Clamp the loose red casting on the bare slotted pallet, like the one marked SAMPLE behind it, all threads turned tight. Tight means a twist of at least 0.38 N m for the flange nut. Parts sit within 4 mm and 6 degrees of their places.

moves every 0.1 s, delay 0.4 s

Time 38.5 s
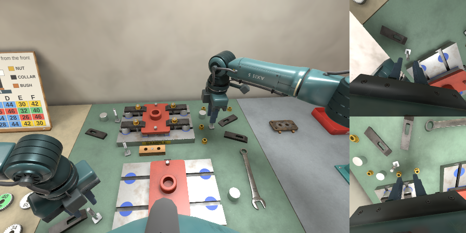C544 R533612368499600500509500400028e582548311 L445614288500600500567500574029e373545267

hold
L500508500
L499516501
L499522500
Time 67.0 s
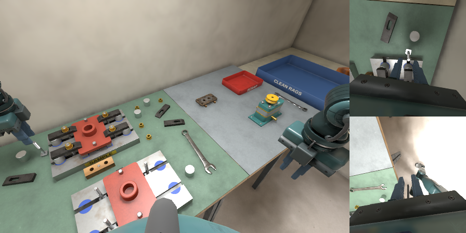C544 R571601306499600500556500417020e631541260 L379614341501600500461500592028e373548266

L500525500
L500519500
L500512500
L500506500
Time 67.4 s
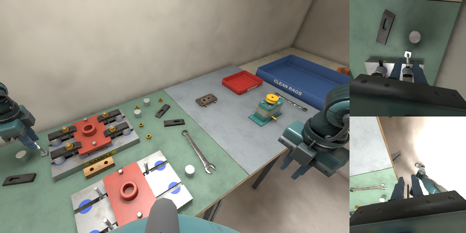C544 R571601306499600500556500417020e631541260 L378622342501600500461501592028e375551267

hold
hold
L500500500500500500472
hold
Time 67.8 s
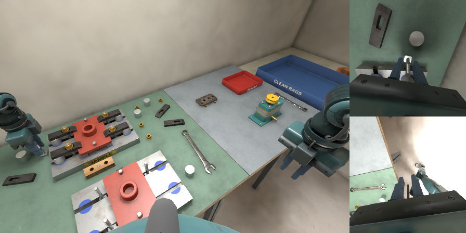C544 R571601306499600500556500417020e631541260 L378630342501600500461501592028e376554269

hold
hold
hold
hold
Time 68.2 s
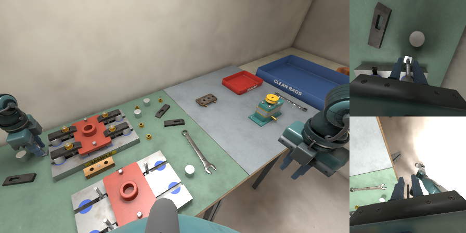C544 R571601306499600500556500417020e631541260 L378631342501600500461500592026e376554269

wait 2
L500489500
L501477500
L505465499
L511460498
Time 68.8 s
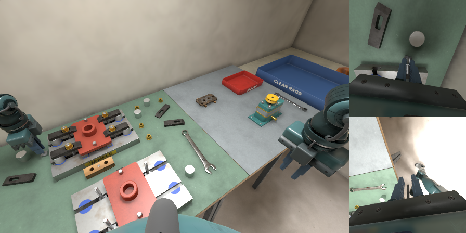C544 R571601306499600500556500417020e631541260 L378631342501600500461500592009e376554269

L522458495500499500500
L534462493
L543469491500498500500
L548477489
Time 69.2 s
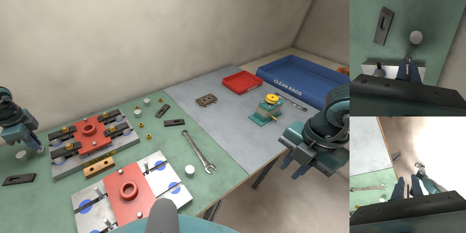C544 R571601306499600500556500417020e631541260 L379623342501600500461500592009e375551267

L551484489499498499500e502494505
L553487489499498499500
L554492488499498499500
L554495488500498500500
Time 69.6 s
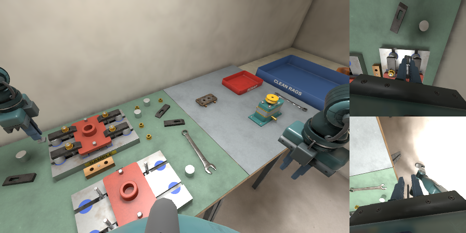C544 R571601306499600500556500417020e631541260 L392606339500600501459500591009e373547265

L554497488500498500500
L554498489500498499500
L554500489500498499500
L554501488500498500500e519501525
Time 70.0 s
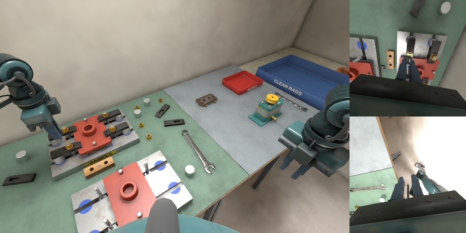C544 R571601306499600500556500417020e631541260 L411601334500600500457500590009e374545269

L554502488500498500500
L554502488500498499500
L554504488500498499500
L553505488500498500500
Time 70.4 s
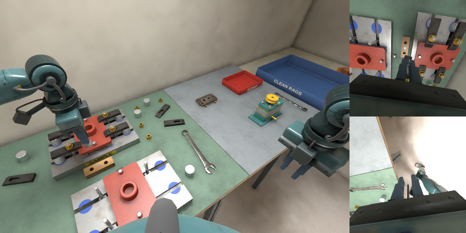C544 R571601306499600500556500417020e631541260 L437600329501600500454500589009e380547277

L553506488500498500500
L554507489
L553510489500498499500
L553512489500498499500
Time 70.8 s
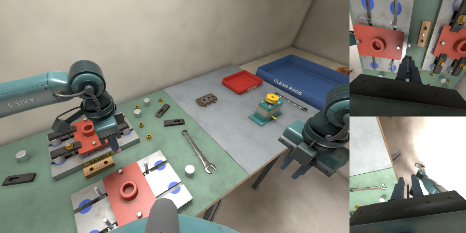C544 R571601306499600500556500417020e631541260 L460601324501600500452500588009e392548289

L551516488500498500500
L549521489500498500500
L543528490
L535533492500499499500
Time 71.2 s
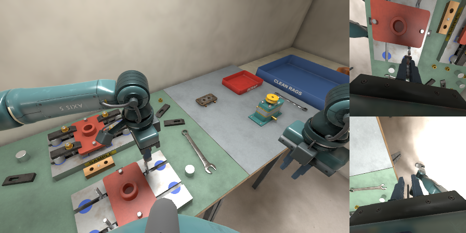C544 R571601306499600500556500417020e631541260 L483604319500600500449500586009e409551300

L521532495
L509526498
L501520500
L500515501500500500500
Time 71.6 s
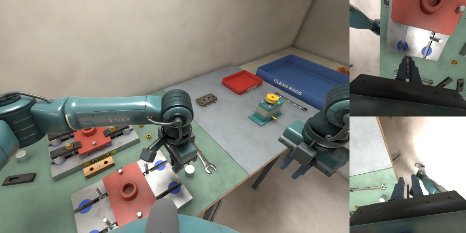C544 R571601306499600500556500417020e631541260 L503613314500600500447500585009e427557305

L500509500
L500503500
hold
hold
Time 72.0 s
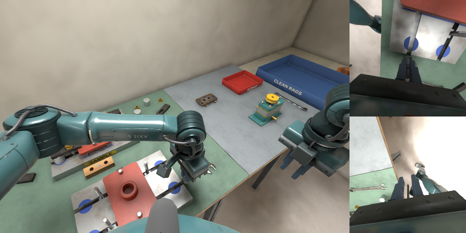C544 R571601306499600500556500417020e631541260 L509624313501600500446501584009e433563305

hold
hold
hold
hold
L500499499
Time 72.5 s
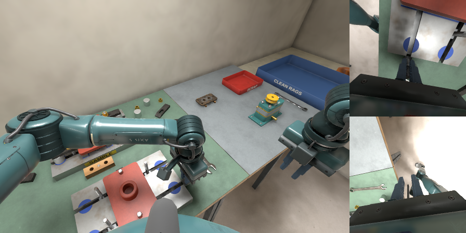C544 R571601306499600500556500417020e631541260 L509627313501600500446501584009e433564304

L499500498
hold
L498500499
L498499499
L499500499
L499502499
L498502499
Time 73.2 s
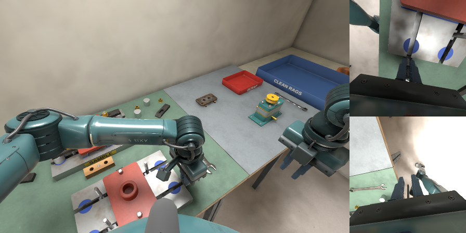C544 R571601306499600500556500417020e631541260 L509627312501600500446501584009e433564304

L497501498
L496500497
L495500497
L496500498
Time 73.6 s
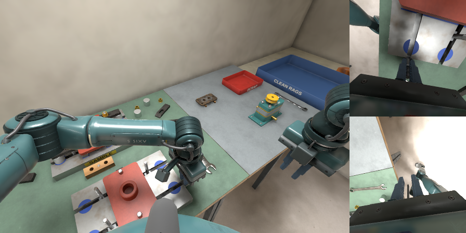C544 R571601306499600500556500417020e631541260 L508627312501600500446501584009e432564304

hold
hold
hold
L493500495
